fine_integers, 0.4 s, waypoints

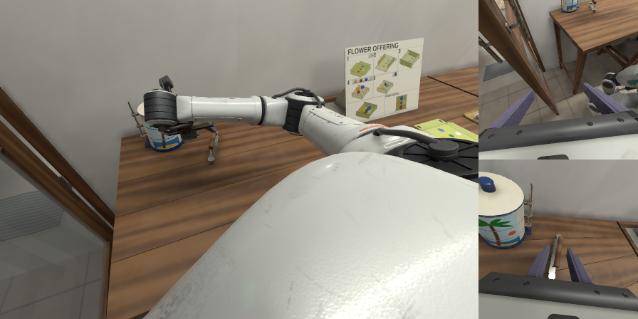R 541 -389 908, 32 -63 -71, -73 -64 23, 44. L 262 370 915, 50 -50 -71, -71 -71 0, 128. Base. Head -50 45. Camera 122 -62 1298, 45 -54 -71, -77 -64 0
54125,-38916,90810,23342,-9362,7790,4357,26156,36994,91456,24579,-10216,10194,12800,0,0,0,-8764,7925

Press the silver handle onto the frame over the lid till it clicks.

53614,-40050,89817,22971,-9697,7481,4357,26154,36995,91427,24578,-10212,10194,12800,0,3,4,-8750,7927
